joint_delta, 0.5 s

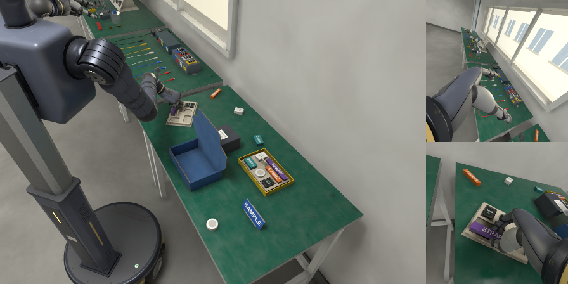R joints 26 2 -33 64 -23 -86 114, 583 -174 838, 22 5 -97, 20 -98 -1, 15, tips 15 31 124, 23 61 125, 7 61 125, -10 42 56, -22 42 51. L joints 54 48 -41 143 22 -93 124, 513 150 1319, 64 -58 -50, -72 -69 -11, 96, tips 15 12 123, 23 -106 124, 6 -106 125, -10 -40 67, -21 -39 60. Torso joints 859. Base. Camera -530 -760 1753, 68 22 -69, 32 -95 1

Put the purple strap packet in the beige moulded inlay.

R500498500495499503502485t501511497i499495499m500494498r499500500l500500500 Lt500500500i499500500m500500500r500500500l500500500 B500500500
